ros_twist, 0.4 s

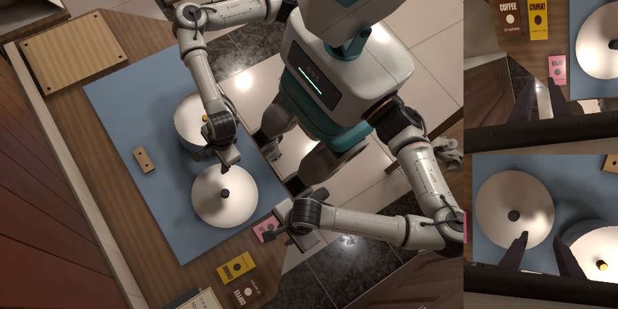R 441 -3 118, -1 0 -100, 0 -100 0, 52. L 420 290 153, 0 0 -100, 0 -100 0, 28. Base. Camera 711 334 1259, -26 -27 -93, -82 57 6

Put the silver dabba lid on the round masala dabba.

right_twist: {linear: {x: 0.053, y: 0.149, z: -0.098}, angular: {x: 0.00, y: 0.00, z: 0.00}}
right_gripper: {position: 0.052}
left_twist: {linear: {x: 0.000, y: 0.000, z: 0.000}, angular: {x: 0.00, y: 0.00, z: 0.00}}
left_gripper: {position: 0.028}
cmd_vel: {linear: {x: 0.000, y: 0.000}, angular: {z: 0.000}}
